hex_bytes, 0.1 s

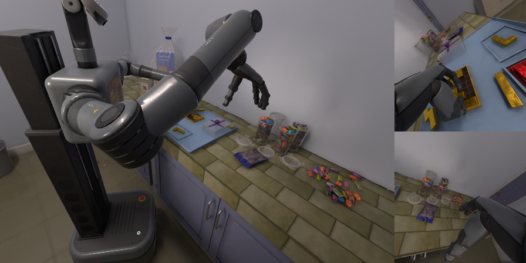R 169 225 547, 1 100 0, 98 -1 18, 96, tips 17 -11 123, 29 104 124, 6 105 125, -18 105 121. L -19 559 1106, -1 100 1, -81 -1 59, 4, tips 17 -31 108, 25 -58 110, 6 -45 63, -14 -43 57. Base. Camera 1345, 4 54 84, 100 -8 0

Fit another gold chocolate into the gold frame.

80080080080080080000080080080080080080080080080080080080080680E818800800800FF6800800800800800800800800800800800800800800800
